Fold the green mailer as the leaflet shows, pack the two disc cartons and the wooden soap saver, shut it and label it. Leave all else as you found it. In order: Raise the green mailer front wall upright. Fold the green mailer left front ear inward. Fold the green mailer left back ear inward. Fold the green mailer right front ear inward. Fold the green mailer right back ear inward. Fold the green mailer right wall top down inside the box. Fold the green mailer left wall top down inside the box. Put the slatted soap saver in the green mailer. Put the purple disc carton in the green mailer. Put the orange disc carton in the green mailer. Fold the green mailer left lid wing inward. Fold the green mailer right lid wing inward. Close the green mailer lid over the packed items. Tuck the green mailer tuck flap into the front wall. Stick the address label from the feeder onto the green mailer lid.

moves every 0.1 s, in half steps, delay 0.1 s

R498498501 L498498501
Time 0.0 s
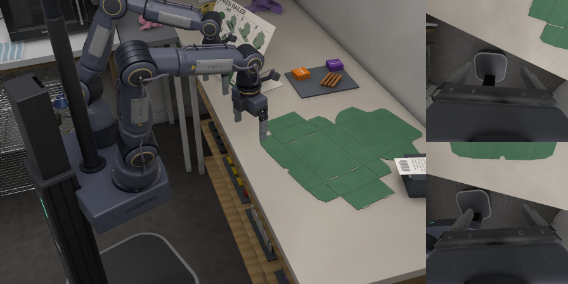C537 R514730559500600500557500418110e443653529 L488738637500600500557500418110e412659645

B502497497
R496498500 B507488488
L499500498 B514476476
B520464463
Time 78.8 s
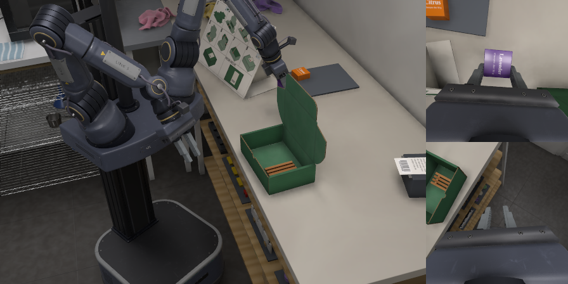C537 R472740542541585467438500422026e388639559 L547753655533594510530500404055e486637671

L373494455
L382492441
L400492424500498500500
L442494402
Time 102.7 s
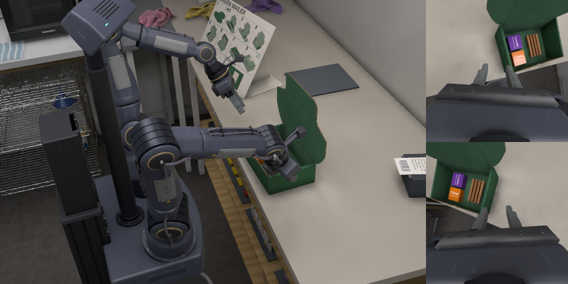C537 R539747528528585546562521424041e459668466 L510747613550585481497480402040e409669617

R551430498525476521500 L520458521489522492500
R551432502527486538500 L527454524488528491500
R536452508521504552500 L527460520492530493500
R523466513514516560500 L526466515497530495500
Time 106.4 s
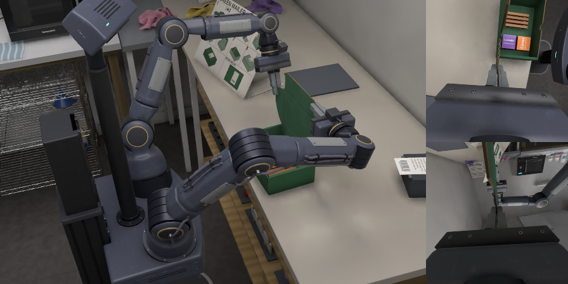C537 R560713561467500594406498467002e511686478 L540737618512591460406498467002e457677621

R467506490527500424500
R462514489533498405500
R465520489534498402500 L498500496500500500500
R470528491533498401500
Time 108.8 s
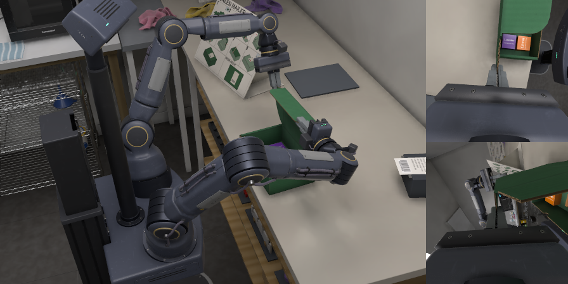C537 R549722558467500594481598493002e507686470 L540737618513591460406499466002e456677621

hold
hold
R501498493
R508498473499500503500
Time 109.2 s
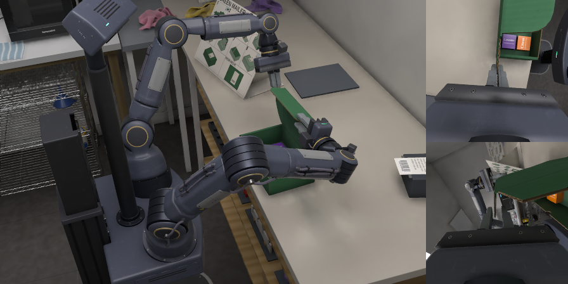C537 R549721558467500594479597492020e507685470 L540737618513591460406499466002e457677621

R516496453498498501503
R515496456495488469500
R512498471493474433505
R511498483496468416500
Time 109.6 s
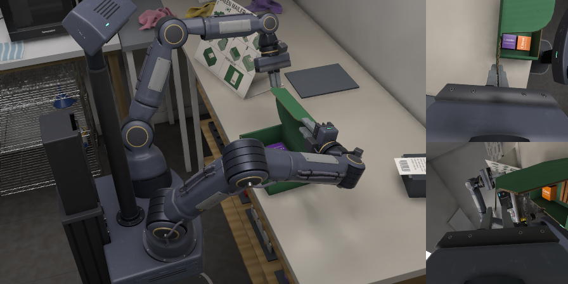C537 R552721550464505593487599490020e507686469 L540737618513591460406499467002e457677621

R513500482495466412503
R515500481493466411500
R517502482491464412503
R520502482488462415500
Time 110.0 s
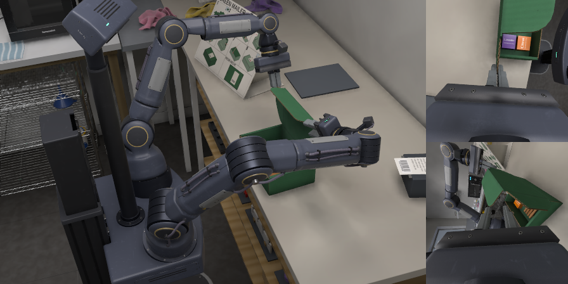C537 R555721546455535582550586490028e509686472 L540737618513591460406499467002e457677621

R524504480487458416500
R528508480482454421500
R530512484477452424505
R531512486471452429500
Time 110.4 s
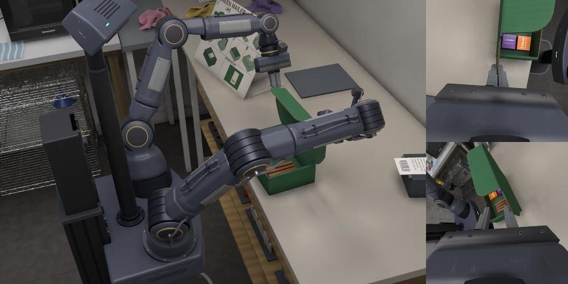C537 R561722542464568564591541507031e508685477 L540737618513591460406499467002e457677621

R531510486470454437500
R522506490480470459500
R511504494491488480500
hold
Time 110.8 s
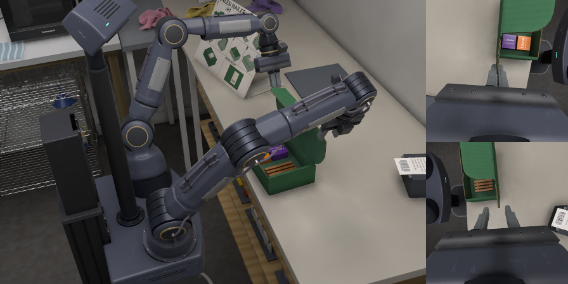C537 R567725540482590541595504532036e507682482 L540737618513591460406499467002e457677621

R497498499499500498500
R497498499
hold
R497504499500500500496
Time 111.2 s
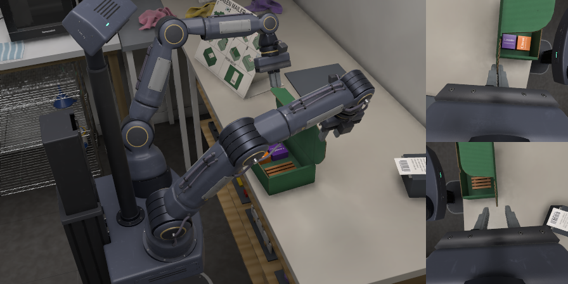C537 R567725540485591539594501533036e506682482 L540737618513591460406499467002e457677621

R494524506
R491544514500502500492
R491556516
R491552516500502500472
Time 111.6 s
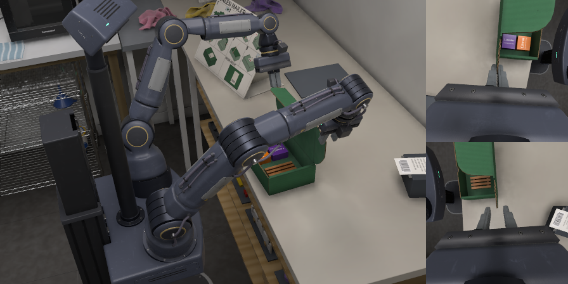C537 R567730541485591539594502533028e506682482 L540737618513591460406499467002e457677621

R494532510
R495512503
R497500499
R496500500500502500500 L496500497500498500500
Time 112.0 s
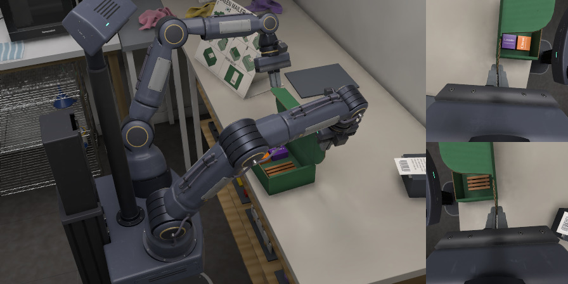C537 R566737543485591539595502532002e506682481 L540737618513591460406499467002e457677621

R487500498502520499500 L491500491499480498500
R478500496503540496500 L484500483500460496500
R471500497503550494500 L480500476501450493500
R470502498502552495500 L481502474501450493500
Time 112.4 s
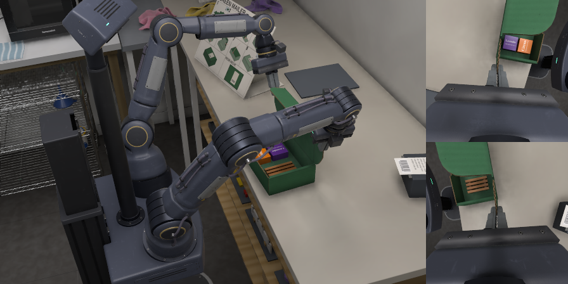C537 R564737542492591542598500518002e501678479 L538737617520591463411500454002e451674620

R471502502503550496500 L483502473499450494500
R472502506503550496500 L485502472499450494500
R471502509504550495500 L484502470499450494500
R469502510504550495500 L484504470499450494500
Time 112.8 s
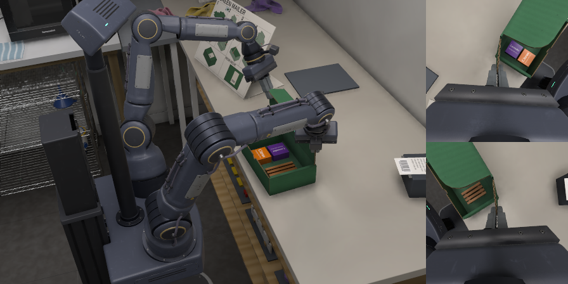C537 R559738542512589543598496481002e487672475 L534738614536590474435504424002e437669617

R470502512504550495500 L484504470498452492500
R473502512505550497500 L485504472496452493500
R475504513507550496500 L489504472496452493500
R476504515507548496500 L491504471496452493500
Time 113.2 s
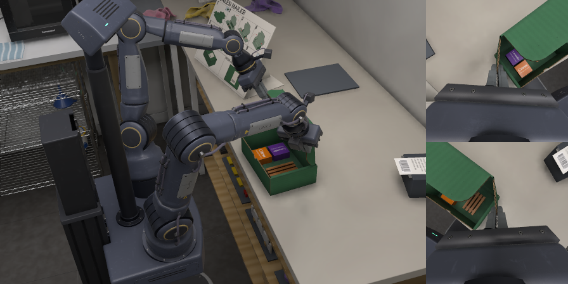C537 R553738543531587538584494445002e476669473 L531738609548587489468506405002e427667615

R477504517507548496500 L491504471496452493500
R477504517508550498500 L492504473495452491500
R479504516510550497500 L493504474495452491500
R480504518511548494500 L495504473494452489500
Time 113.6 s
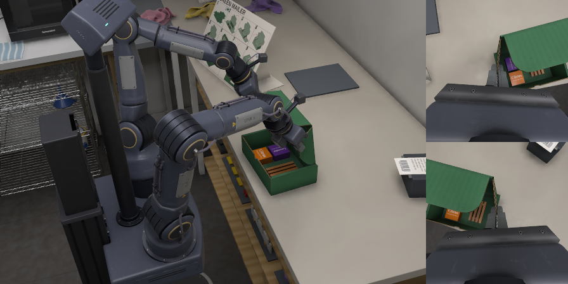C537 R549739546546584529558496419002e472668473 L529739604554584506504504400002e424666613

R479506516513546491500 L493508474494454485500
R477510512515542485500 L488512474498458479500
R474518503516528475500 L479520482504474470500
R471526493515512465500 L473526487510488463500
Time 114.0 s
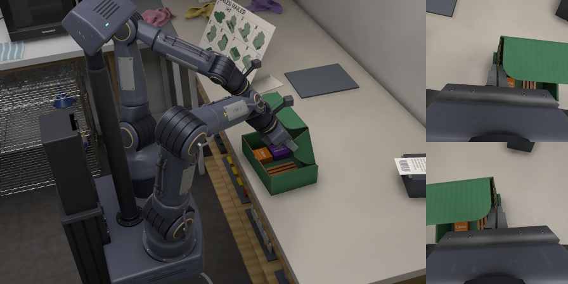C537 R545741549560578518528501404002e473667475 L528741599559578522537499407002e425665609

R470530491513504461500 L470530491512498459500
R476530490512500459500 L474532494515500460500e506494474
R482530492511498462500 L479532495514502463500
R484528491508498464500 L481530494514502467520
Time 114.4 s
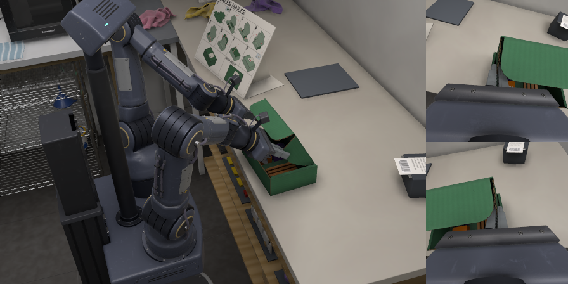C537 R539747548579557523525504403002e472667476 L523747597577556530539496408002e424665607

R489518497507498476500 L486518496508502477500
R496504500 L495506498503500489500
R498498501
hold
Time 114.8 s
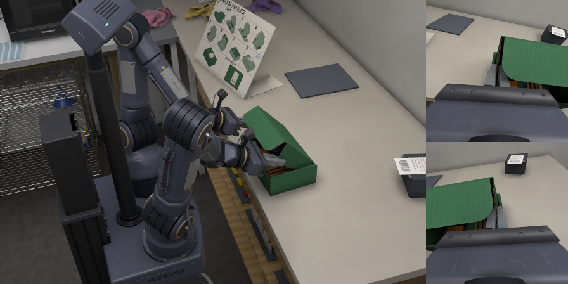C537 R537751547587541527528505404002e476667482 L521751596586541532537496407013e430664600

hold
L497500499
L475500495504506503500
L447498490509512504500
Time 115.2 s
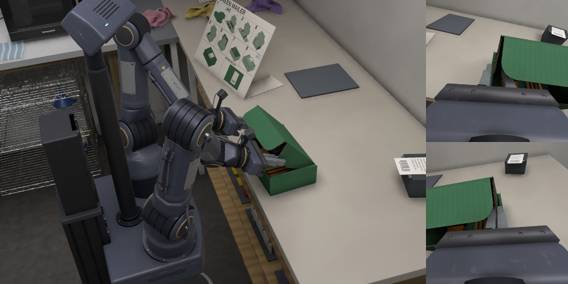C537 R537751547587542527528505404002e476667482 L521751596585541532537495407022e430664600

L437478497510512510497
L441456509506510519500
L459446520502508529493
L479444529500508534500
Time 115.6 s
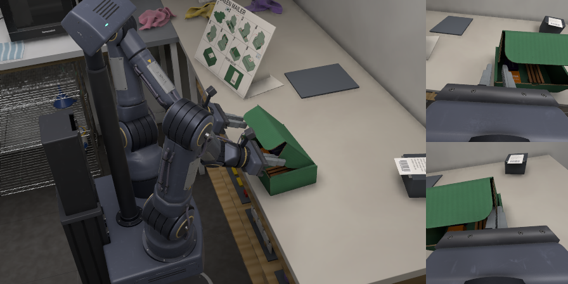C537 R537751547587541527528505404002e476667482 L509747596584546528530504405022e415668616

L497446533499508537500
L507444530501510540496
L525448516507520546500
L545454499510532549497
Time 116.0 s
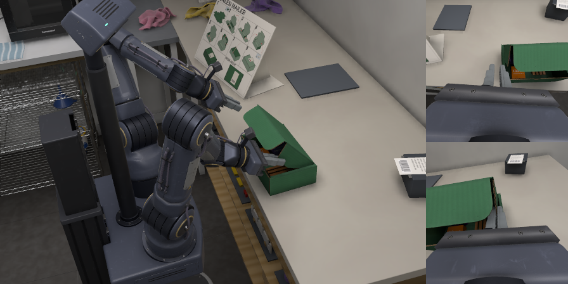C537 R537751547587541527527505404002e476667482 L508735603571566523522510403011e403676630

L563466477516544546500
L571480464517548541500
L577486458518550538500
L575488457519550535494
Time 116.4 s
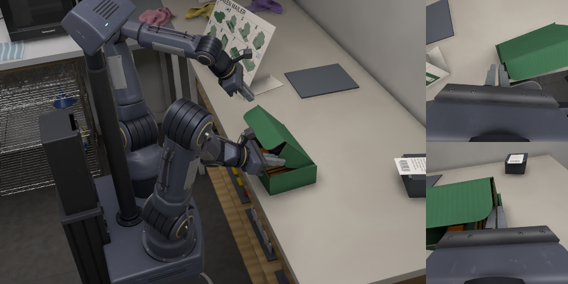C537 R537751547587542527527504404002e476667482 L520728599551585514489522403007e416667614

L571500455518548533500e612492403
L566516453513546529500
L558542453508540523500
L550562455505534518500
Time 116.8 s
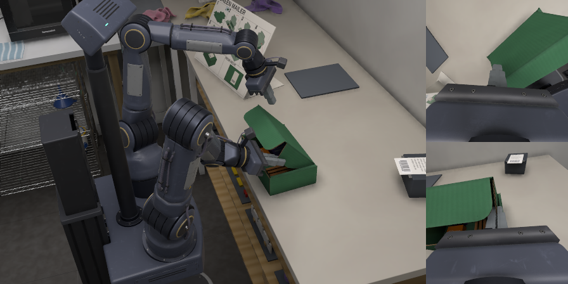C537 R537751547587542527527504404002e476667482 L535728590532594511452526416000e439665594

L545570453504534516500
L539570454504532516500
L516558466503520510500
R498498501501500497520 L493542479500510504500
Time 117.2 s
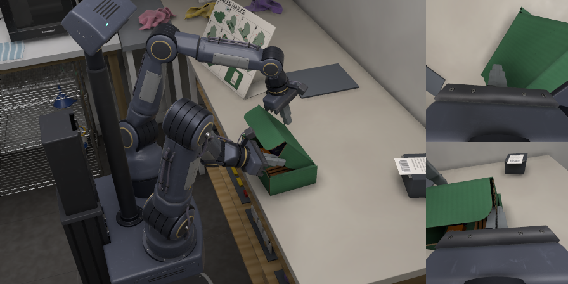C537 R537751547587542527527504404002e476667482 L545742580521597507430520432000e457670587

L485518490500504500500
hold
R499496503
hold
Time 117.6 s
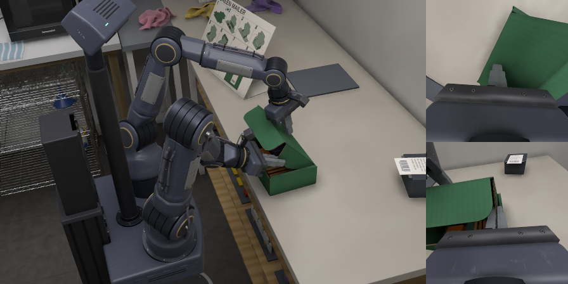C537 R537751547587541526527504404003e477667483 L545747578520598507426520436000e458671586

hold
R494500497
R475500488495494498500
R455498479492490498500
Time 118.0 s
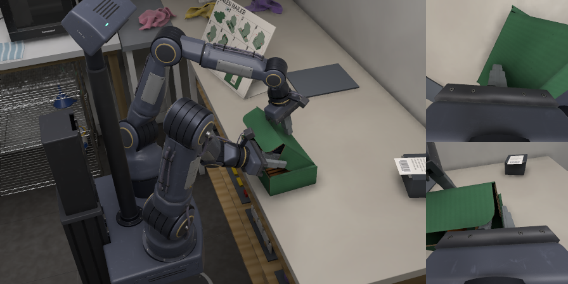C537 R537751547587541527527504404022e477667482 L545748578520598507426520436000e458671586

R433486473491490500500
R424474473490492507492
R429468486490498519500
R436466500490502528500
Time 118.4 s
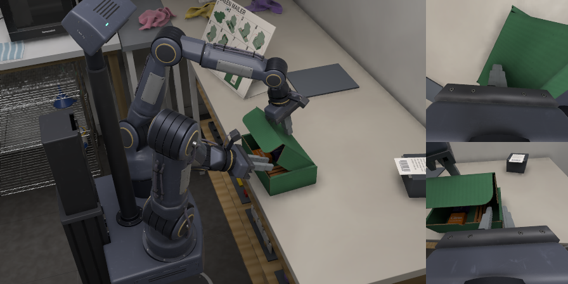C537 R525749542585543530534499406022e467667470 L545748578520598507426520436000e458671586

R442466515491502534500 L496502502
R454464545492502532494 L491508500
R468462579494502526486 L487512498
R484466597494500519500 L486516499
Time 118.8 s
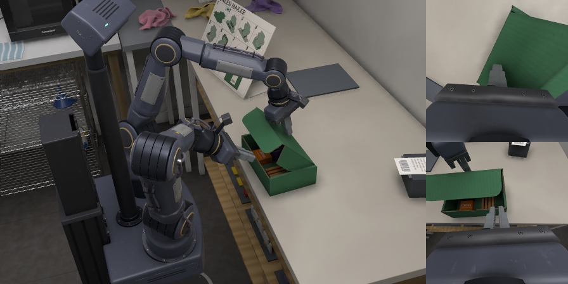C537 R513742545574562525533500405006e461670461 L544748577520598507426520436000e458671586

R494472594496500514500 L486514499
R498484560498500508500 L490512499
R497490529
R497494506
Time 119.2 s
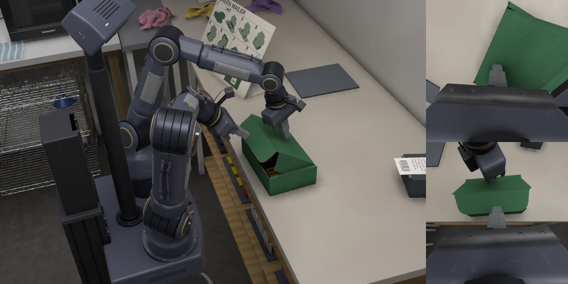C537 R512736562567571523532500405000e469666476 L542751577520598507426519436000e457670586

R498498501
hold
hold
R515528506500502500500 L496500502500500500500
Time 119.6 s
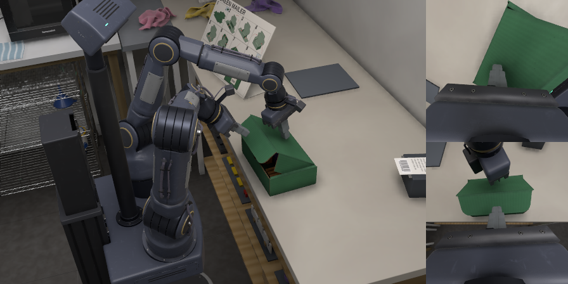C537 R512736563567571523532500405000e469666477 L542751577520598507426520436000e457670586

R529552512 L499498503500502500500
R532556512500502500500 L499498503
R524540510
R517526507
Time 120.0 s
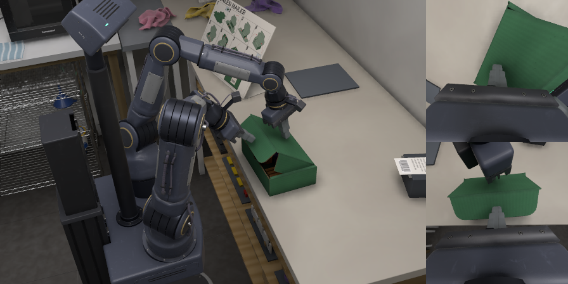C537 R517744565567571522531500405000e473666484 L543750577520598506425519436000e457671586

R515522506 L496502500
R511524503 L493504499
R508528502 L492508498
R503528501 L489512497
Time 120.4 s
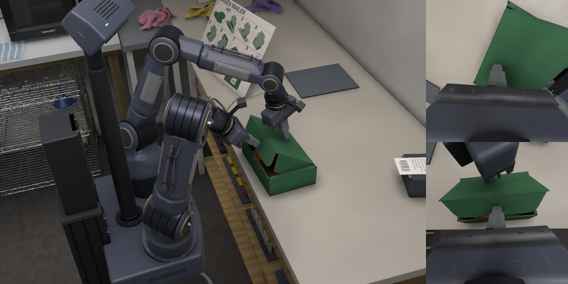C537 R520750566567571522531500405000e476666488 L542751577520598507425520436000e457670586

R496528500 L487516498
R490520499 L487520498
R488510495 L487520498
R491504496 L490514499
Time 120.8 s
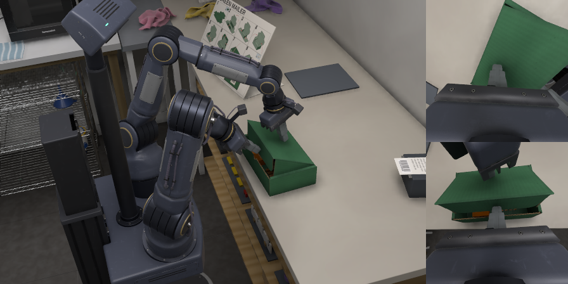C537 R519755566567571522531500405000e477666491 L541754576520598507425520437000e456670586

L493510499
R498498501
hold
hold
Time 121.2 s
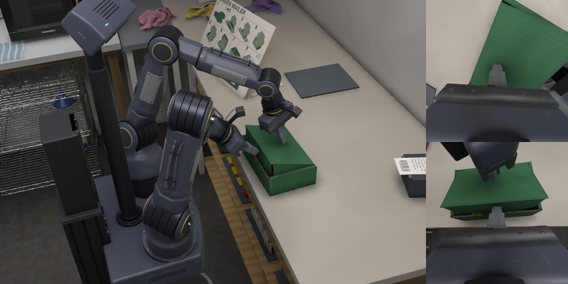C537 R518756566567571522531500405000e477666491 L540755576521598507425520437000e456670586

R497498499
R483492486 L493514499
R469484471500502500510 L490526499
R467474456504506500509 L491532500
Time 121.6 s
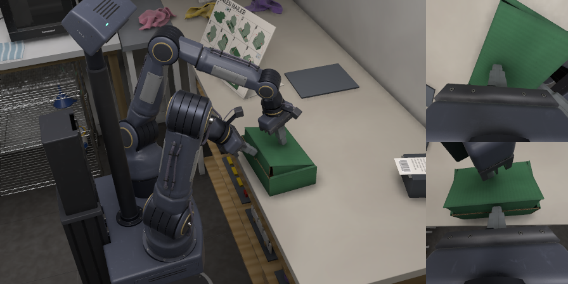C537 R516755564567571522531500405000e476666490 L540757576520598507425520436000e456670586

R474464448510510501518 L493530499
R487456443514514504500 L496520500
R495450441515516506519 L496504502
R499448439517518507500 L498476508498506505500e498500505
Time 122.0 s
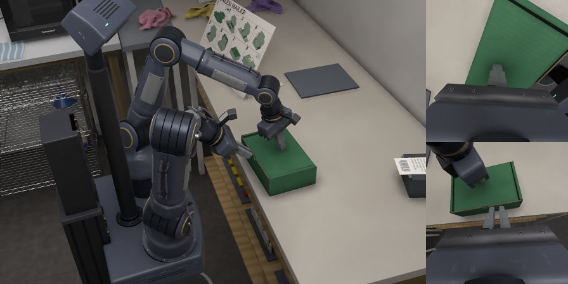C537 R512747553567571522523508403014e469666475 L539761576520598507425520436000e458671585

R498448437517518507519 L499450514497512511500
R497448440516518505500 L502450524495520516500
R497452445516518505500 L501468531495526521500
R499470464 L501478536494530522500
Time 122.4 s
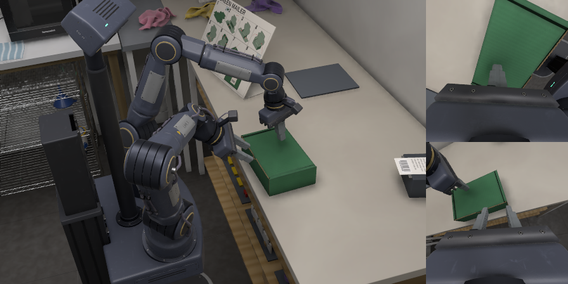C537 R512736540567571522510521403040e457673456 L539753579511599503417511445000e458671588

R498488488503504501500 L500478534494530522500
R498498501 L499478537494528523500
L499482532494526522500
L499488519496518514500
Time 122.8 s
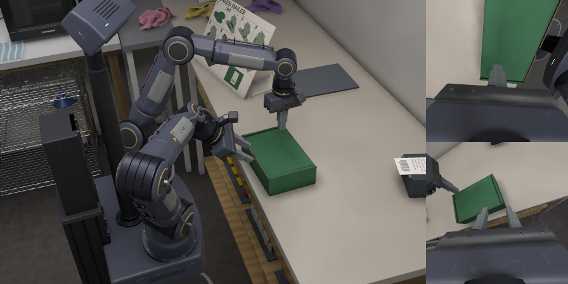C537 R512734537567571522506524403040e453676450 L540749587495600498407494463000e465675594

L499494510498508505500
hold
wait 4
R498498501
hold
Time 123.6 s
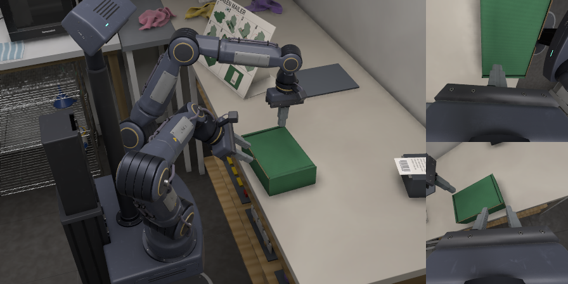C537 R512734537567571522506524403040e453676450 L540748589490599497405490469000e469677595

R496498502
R496498502
hold
B501499500
B506493495
